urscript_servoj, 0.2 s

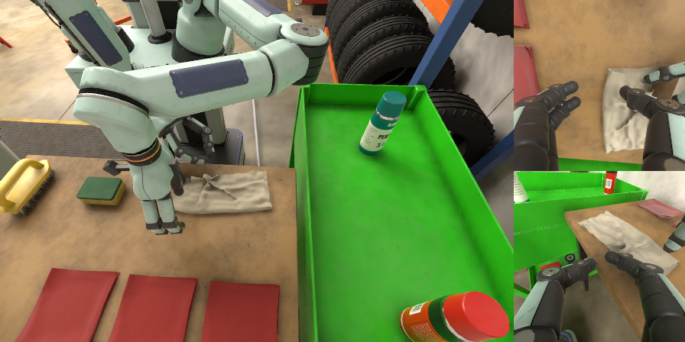R joints -44 65 -3 131 13 -68 92, 436 243 824, 47 71 -52, 85 -53 4, 48, tips 0 -16 177, 15 18 178, -15 91 177. L joints 43 79 83 99 129 -122 -76, 617 218 856, 2 1 -100, -99 -14 -2, 69, tips 0 47 176, 15 -45 178, -15 -45 178. Torso joints 492. Camera 872 433 1345, -60 -6 -80, -8 100 -2
servoj([-0.7601, 1.1285, -0.0553, 2.2818, 0.2232, -1.1905, 1.6075]) # right
rq_move(174) # right
set_thumb([0.000, -0.016, 0.177]) # right
set_index([0.015, 0.018, 0.178]) # right
set_middle([-0.015, 0.091, 0.177]) # right
servoj([0.7495, 1.3797, 1.4561, 1.7210, 2.2443, -2.1224, -1.3269]) # left
rq_move(139) # left
set_thumb([0.000, 0.047, 0.176]) # left
set_index([0.015, -0.045, 0.178]) # left
set_middle([-0.015, -0.045, 0.178]) # left
set_torso([0.492])

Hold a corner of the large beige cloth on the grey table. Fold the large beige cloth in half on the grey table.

servoj([-0.7377, 1.1329, -0.0473, 2.2765, 0.1911, -1.1773, 1.6284]) # right
rq_move(199) # right
set_thumb([0.000, -0.016, 0.176]) # right
set_middle([-0.015, 0.084, 0.181]) # right
servoj([0.7865, 1.3963, 1.4811, 1.8072, 2.1383, -2.0826, -1.3083]) # left
rq_move(138) # left
set_index([0.015, -0.046, 0.178]) # left
